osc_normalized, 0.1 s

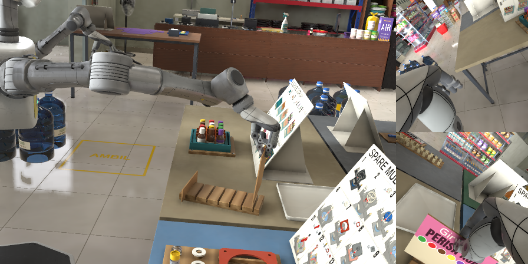R 752 -588 184, 7 -5 -100, 79 -60 8, 0, tips 18 44 134, 18 56 136, 7 47 70, -11 45 62. L 453 499 247, 0 0 -100, -100 0 0, 104, tips 9 10 133, 25 -112 135, 7 -113 135, -11 -113 131. Base. Camera 98 -1680 655, 35 88 -32, 93 -35 7

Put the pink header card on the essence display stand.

[-0.001, 0.002, 0.004, 0.000, 0.000, 0.000, 1.00, 0.000, 0.000, 0.000, 0.000, 0.000, 0.000, 0.000, 0.000, 0.000, -0.003, 0.008, -0.002, 0.000, 0.000, 0.000, 0.000, 0.000, 0.000, -1.00, 0.000, 0.000, 0.000, 0.000, 0.000, 0.000, 0.000, 0.000, 0.000, 0.000, 0.000, 0.000, 0.000, 0.000, 0.000]
